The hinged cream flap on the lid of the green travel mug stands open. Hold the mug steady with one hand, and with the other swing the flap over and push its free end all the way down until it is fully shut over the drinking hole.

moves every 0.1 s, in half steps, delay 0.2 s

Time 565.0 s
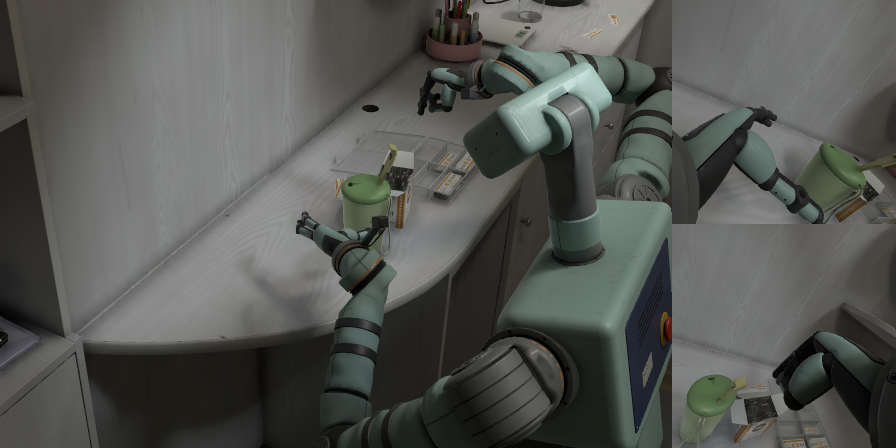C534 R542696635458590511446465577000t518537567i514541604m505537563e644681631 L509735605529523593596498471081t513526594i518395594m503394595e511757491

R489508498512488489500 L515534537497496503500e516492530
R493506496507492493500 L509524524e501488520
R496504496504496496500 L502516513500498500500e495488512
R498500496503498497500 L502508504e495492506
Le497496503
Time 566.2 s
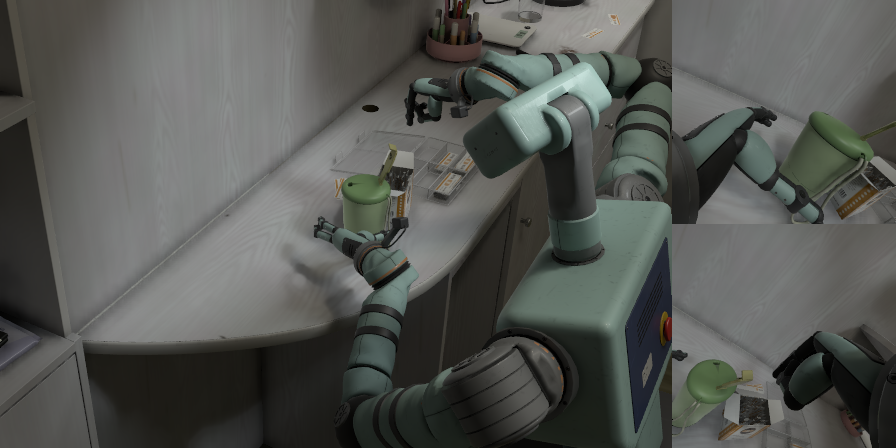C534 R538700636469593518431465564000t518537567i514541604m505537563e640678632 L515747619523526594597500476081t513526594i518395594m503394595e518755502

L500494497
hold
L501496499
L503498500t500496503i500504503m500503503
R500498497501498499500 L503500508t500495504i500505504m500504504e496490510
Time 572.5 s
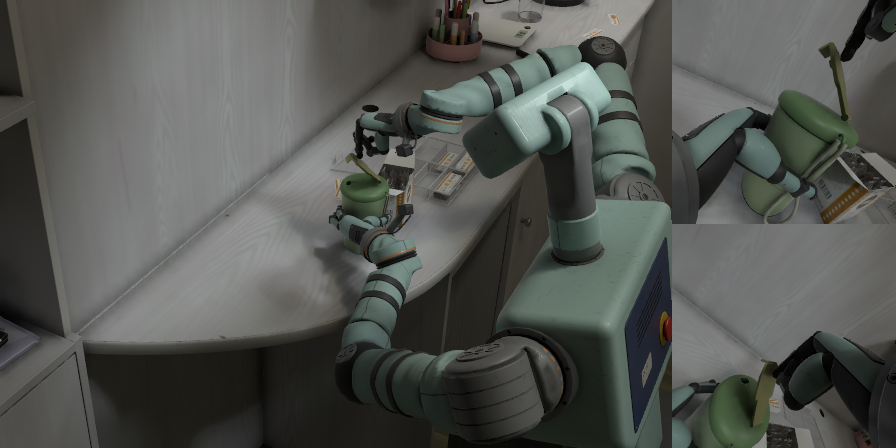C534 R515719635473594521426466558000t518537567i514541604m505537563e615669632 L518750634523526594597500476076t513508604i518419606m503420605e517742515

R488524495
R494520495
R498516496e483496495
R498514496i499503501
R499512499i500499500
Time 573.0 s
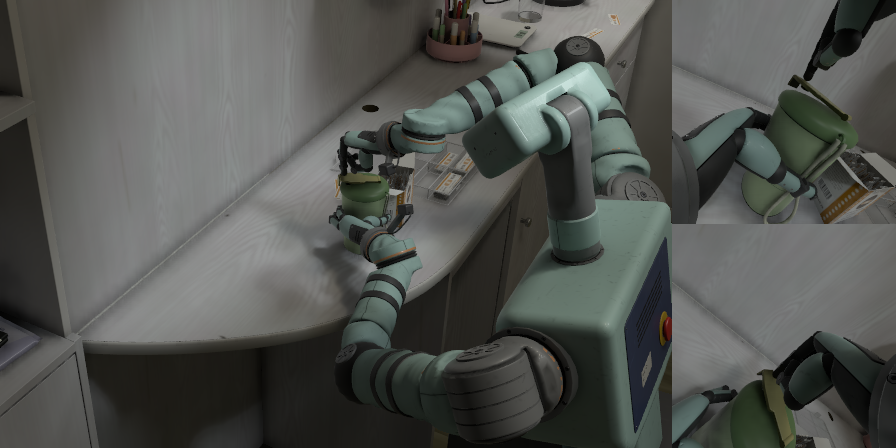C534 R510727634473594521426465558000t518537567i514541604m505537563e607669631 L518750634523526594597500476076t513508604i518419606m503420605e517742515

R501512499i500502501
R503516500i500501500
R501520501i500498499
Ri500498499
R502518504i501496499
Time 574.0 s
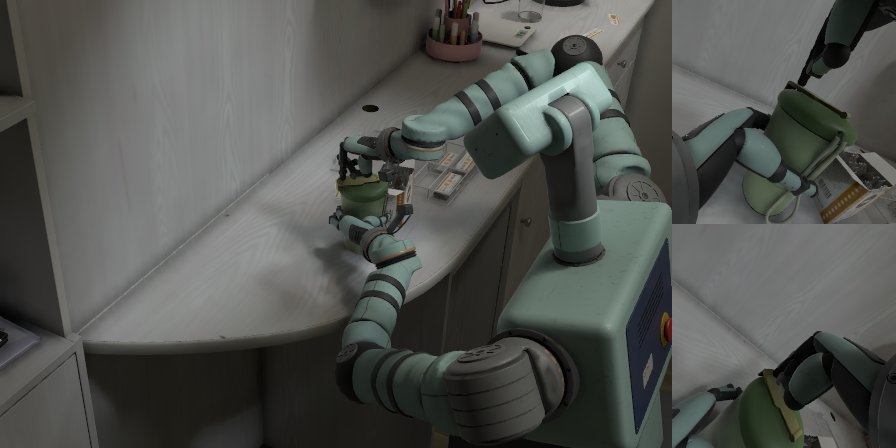C534 R509729634472594521426465558000t518537567i515541605m505537563e606668631 L519750634523526594597499476076t515508604i518418605m503420605e517741516

R515466486
R509480492
R504492496
Ri499504501
hold
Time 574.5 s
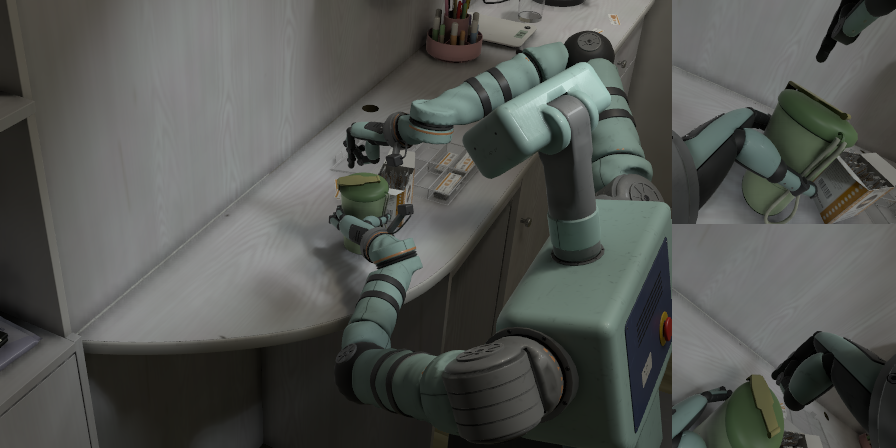C534 R512721632473594521426465558000t517537567i515538604m505537563e611666630 L519750634523526594597500476076t514508604i518418605m503420605e517742515

Lm500518498
Ri500501501 Lt500472503i500515501m500511499
Lt498496501i500497499m500494498
Lt498510495i500485494m500484495
Lt498513493i500484493m500482494
Lt499513492i500486493
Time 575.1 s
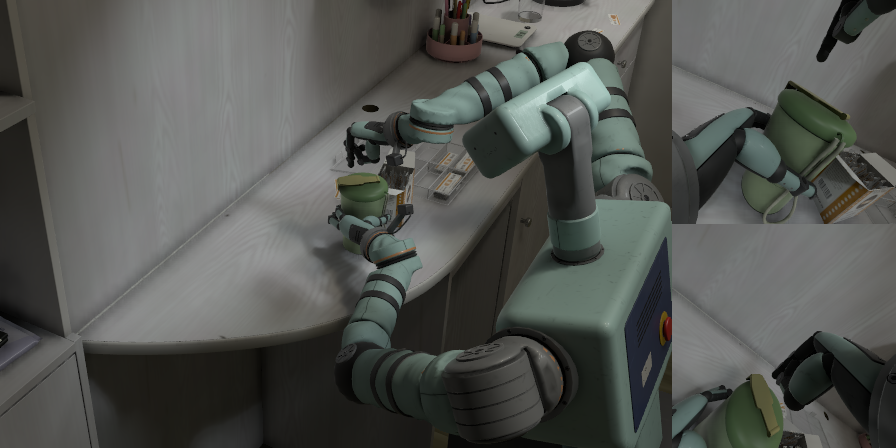C534 R512720632473594521426465558000t517537567i515539604m505537563e611666630 L519750634523526594597500476081t513508604i517414604m503415604e517741515

Lt501506496i500495497m500495498
Lt501502500i501500500
R503494497 L500496494t501500501i500502501
R507482493 L499494480e482498490
R513466488 L495492463e469502475
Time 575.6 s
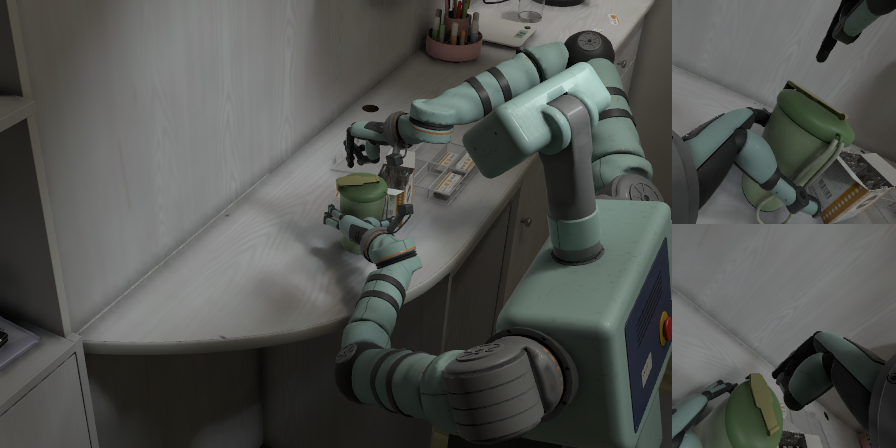C534 R512720632473594521426465558000t518537567i515540604m505537563e610666630 L518750634523526594597500476081t512521598i518401598m503400599e517741515

R530456478 L492484445e470522458
R545452467 L490474433e484542446
R554458463 L486458429e485540444
R554466463 L483448432
R548474467 L485448444
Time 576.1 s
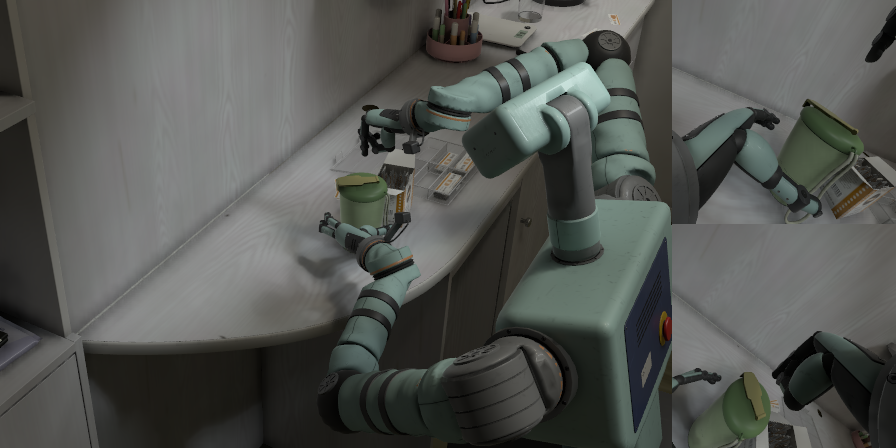C534 R520711627472594521426465558000t518537567i515540604m505537563e617665630 L516746621523526594597499476081t513520598i518401598m503400599e511747506

R539480473 L486450456
R527486481 L489458467
R518490486 L494468476e482490490
L496480486
hold
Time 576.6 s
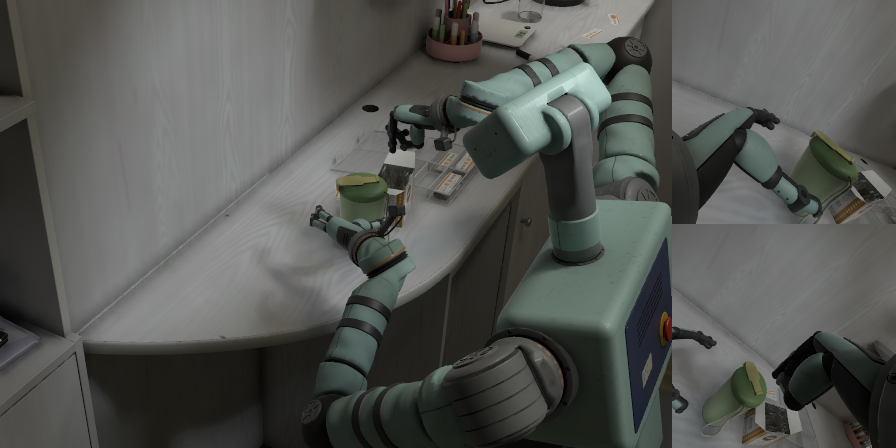C534 R531706620472594521426465558000t518537567i515540604m505537563e627668631 L512734609523526594597499476081t513520598i518401598m503400599e506750496

hold
hold
hold
hold
hold
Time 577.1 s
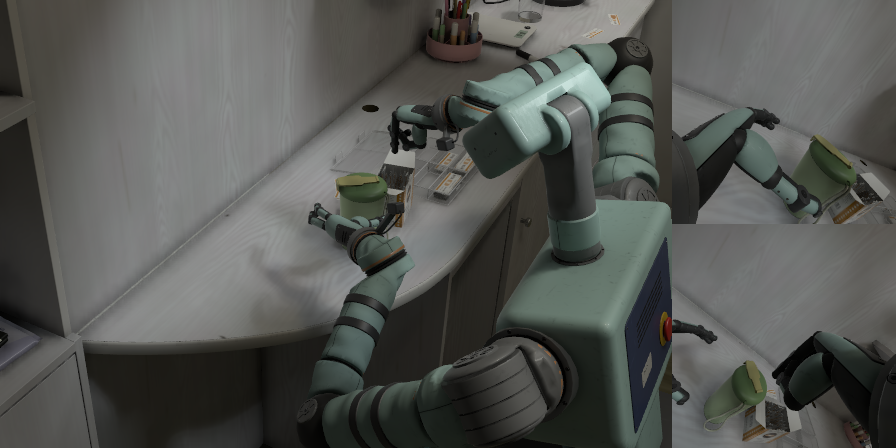C534 R531706620473594521426465558000t518537567i515540604m505537563e627668631 L512732608523526594597500476081t513520598i518401598m503400599e504749496

hold
hold
hold
hold
hold
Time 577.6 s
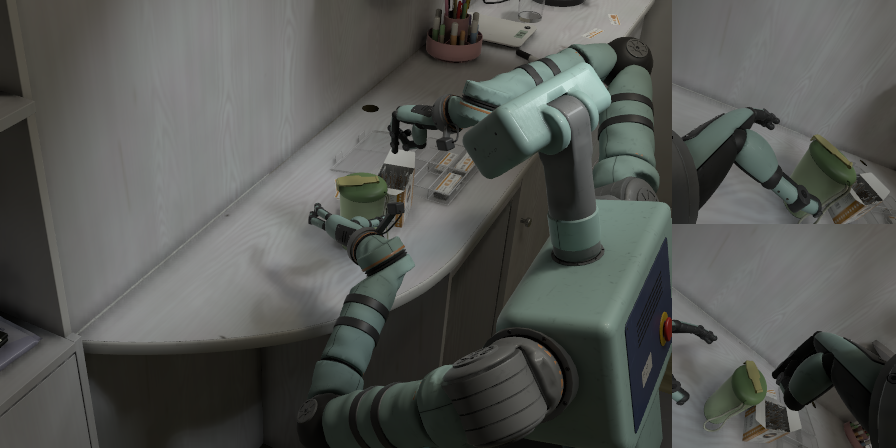C534 R531706620473594521426465558000t518537567i515540604m505537563e627668631 L512732608523526594597500476081t513520598i518401598m503400599e504749496

done
